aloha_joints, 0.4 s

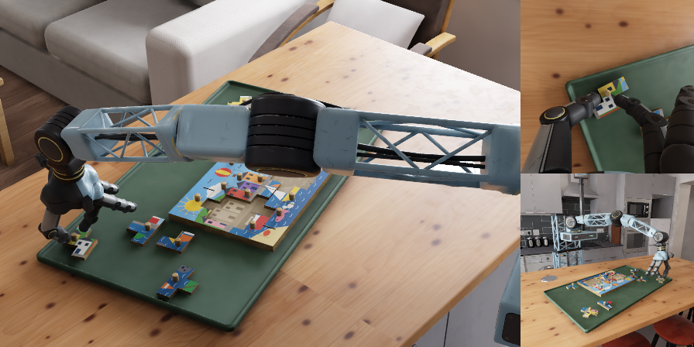R joints -23 82 -47 40 42 58 108, 1035 107 51, 21 -15 -97, -36 -93 7, 23, tips 0 -24 176, 30 122 160, 0 22 178, -30 121 160. Torso joints 725. Base. Camera 72 1161 1160, 37 -73 -58, -90 -44 -3
[-0.408, 1.434, -0.829, 0.702, 0.736, 1.008, 1.877, 0.15, 0.000, -0.024, 0.176, 0.030, 0.122, 0.160, 0.000, 0.022, 0.178, -0.030, 0.121, 0.160, 0.725, 0.000, 0.000, 0.000]

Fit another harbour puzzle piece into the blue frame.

[-0.381, 1.468, -0.827, 0.638, 0.734, 1.018, 1.895, 0.06, 0.000, -0.016, 0.176, 0.030, 0.125, 0.157, 0.000, 0.014, 0.178, -0.030, 0.124, 0.157, 0.725, 0.000, 0.000, 0.000]
